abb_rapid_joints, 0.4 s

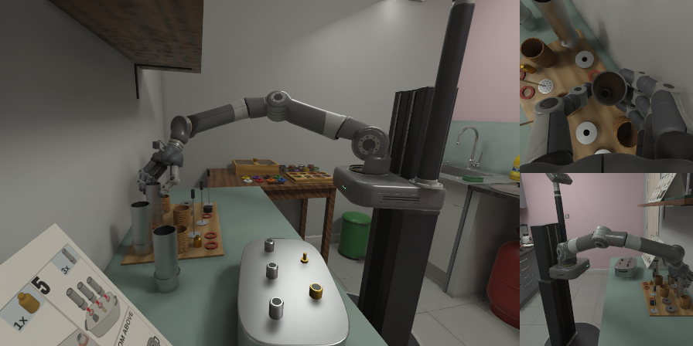R joints 27 68 47 57 -24 65 -3, 839 71 135, 22 58 -79, 94 -35 0, 46, tips 0 -33 175, 30 29 177, 0 36 179, -30 28 177. Torso joints 743. Base. Camera 446 896 419, 2 -97 -24, -100 -3 4
MoveAbsJ [27.5,67.5,46.9,56.6,-24.1,64.7,-2.6], vmax, fine, tool0;
g_MoveTo 46.3;
Set_thumb [0.0,-33.2,175.4];
Set_index [30.3,28.8,177.0];
Set_middle [0.0,36.3,178.6];
Set_ring [-30.3,28.3,177.0];
Set_torso [742.7];
Set_base [0.0,0.0,0.0];

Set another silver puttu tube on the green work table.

MoveAbsJ [27.7,64.9,48.3,55.5,-25.7,68.7,-1.8], vmax, fine, tool0;
g_MoveTo 31.4;
Set_thumb [0.0,-23.3,173.4];
Set_index [30.3,25.7,177.2];
Set_middle [0.0,23.3,175.6];
Set_ring [-30.3,25.3,177.0];
Set_torso [741.2];
